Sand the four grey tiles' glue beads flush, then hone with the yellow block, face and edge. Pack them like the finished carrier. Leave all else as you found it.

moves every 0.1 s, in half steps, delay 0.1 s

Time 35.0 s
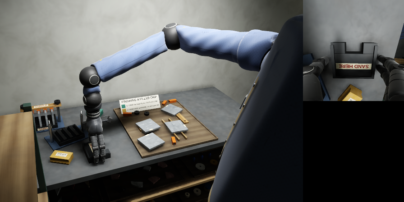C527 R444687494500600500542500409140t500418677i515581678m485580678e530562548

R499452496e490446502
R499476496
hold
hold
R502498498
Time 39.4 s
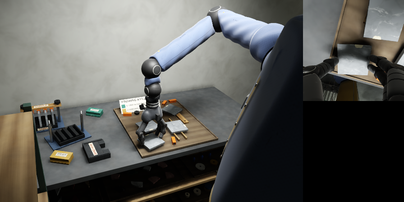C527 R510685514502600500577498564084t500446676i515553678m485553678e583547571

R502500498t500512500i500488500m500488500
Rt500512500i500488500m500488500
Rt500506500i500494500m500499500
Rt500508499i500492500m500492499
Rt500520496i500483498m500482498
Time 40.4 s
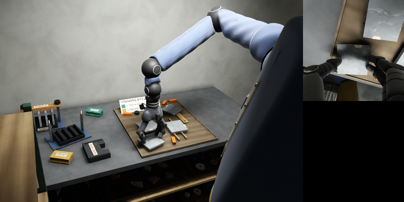C527 R510683514502600499577499564071t500455676i515548678m485548678e584547571

R499458496
R497454496
R495458495500504500500
R487464496500512500500
R477472497500536500500
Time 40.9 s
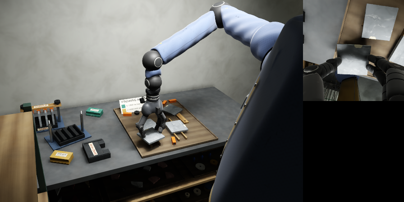C527 R508673514501600499582499558071t500455676i515548678m485548678e585541571

R469480497502560500500e481496497
R461484496502574500500e469498493
R455486495502578500500e469500495
R453488495500580500500e471506494
R453490495500580502500e473512494
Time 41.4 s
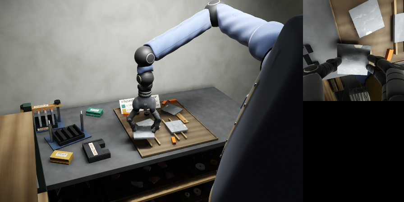C527 R496671513501600499600499490071t500455676i515548678m485548678e577540569

R453490497502580502500e469508493
R453488497502580502500
R453488497502578502500
R455490495500576500500
R461488496500566502500e472508490
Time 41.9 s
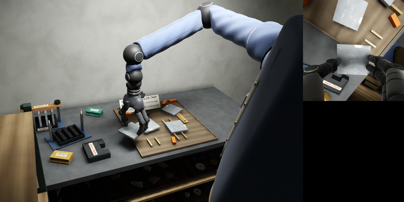C527 R483669513501600500567499426071t500455676i515548678m485548678e568543567

R471490496500552502500e481502493
R483492497500532502500
R491494497500516502500
R498496498500506500500
R500496498500502500500
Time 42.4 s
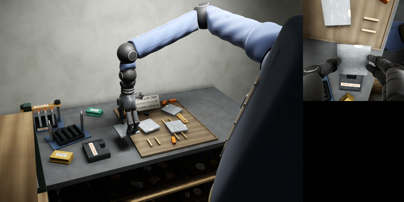C527 R479668513500600500549500413071t500455676i515548678m485548678e565543566

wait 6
R502496498
hold
hold
hold
R475500482500502500500
R446508468
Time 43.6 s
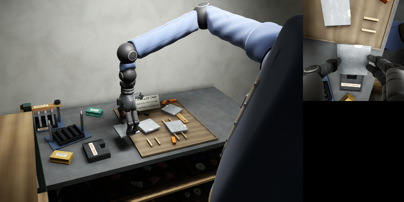C527 R479669513500600500549500413071t500455676i515548678m485548678e563544565

R428514457500502500500
R424514455500504500500
R424512455e424512465
R424514457500502500500
R427514459500502502500
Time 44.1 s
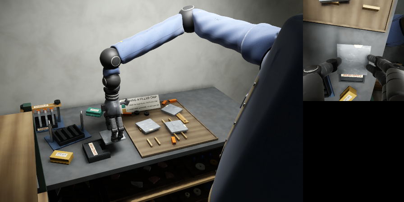C527 R457674501501600499547499412071t500455676i515548678m485548678e541547555

R435516462500502502500
R459522474500502502500
R482526487
R497518496
R500506498
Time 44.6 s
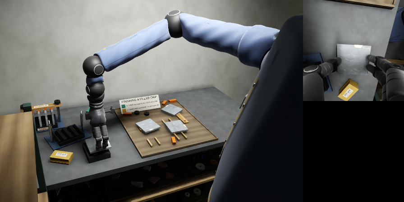C527 R447681495500600499545499411071t500455676i515548678m485548678e532553549

R502500498
R501498496
hold
hold
hold
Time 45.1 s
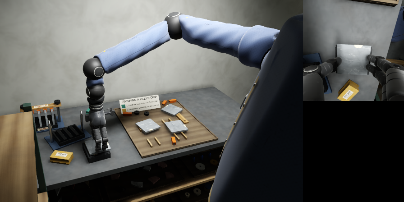C527 R447681495500600499545499411071t500455676i515548678m485548678e531553549

R504496497
R506498499498500500500
R504504499e501504504
R502508498e498504498
R497506494
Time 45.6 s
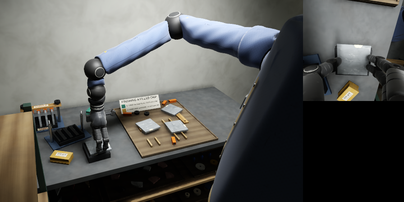C527 R448683496500600498545498411071t500455676i515548678m485548678e532553550

R495502495
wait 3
R502500498t500526494i500478497m500477497
Rt500510498i500490499m500490499
Rt500493500i500504500m500504500
Rt500486500i500510500m500510500
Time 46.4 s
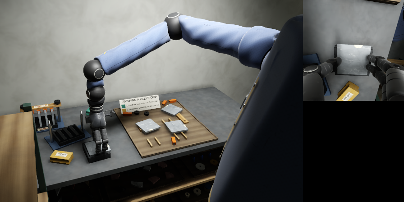C527 R447683495500600498545498411072t500454676i515548678m485548678e531554549

Rt500484500i500511500m500511500
Rt500485500i500511500m500509500
Rt500490500i500503500m500503500
Rt500498500
Rt500503500m500499500
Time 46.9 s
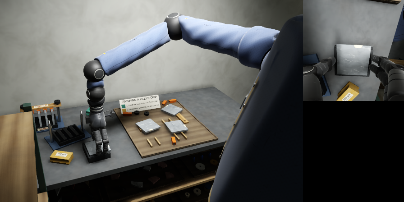C527 R447684495500600498545498411101t500436676i515559678m485559678e531554549

Ri500499500
Rt500503500
hold
R500486498
R501464496
R501448496
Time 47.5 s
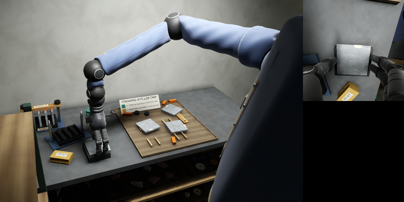C527 R447681495500600498545499411096t500440676i515559678m485558678e532552550

R501446496
R500458498
R500480498
hold
hold
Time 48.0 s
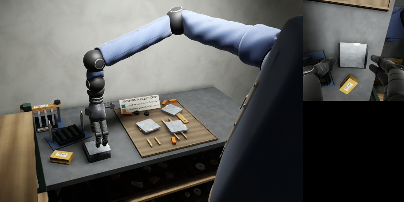C527 R447673495500600498545499411096t500440676i515559678m485558678e533548550

R502496498
hold
hold
R502496498
hold
hold
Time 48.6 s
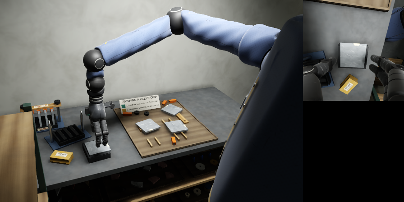C527 R447672495500600498545499411096t500440676i515559678m485558678e533548551

R496474515504518499500t500497500i500503500m500503500e498474498
R489450534508538499500e495444495
R484426551510556500500e499434494
R480414566512568500500e501444494
R476412581514576502500e493418483
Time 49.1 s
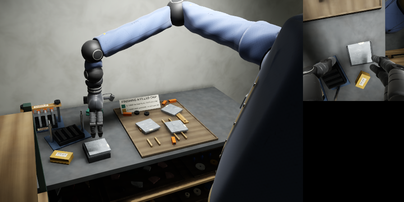C527 R444659507500600505508505400101t500437676i515561678m485561678e533535550

R472428591516582501500e486410474
R467450602517580505500e479430471
R467472610517578507500e478468477
R466488617516578510500e480504487
R468502616516576512500e478526491
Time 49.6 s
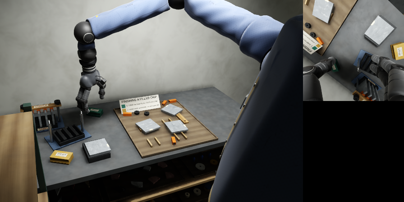C527 R435647536503598518437516424101t500437676i515561678m485561678e530520544

R469518614519576515500e470544490
R468536608521578517500e466556487
R472560595521578519500
R475578585521576521500
R480590578521572521500
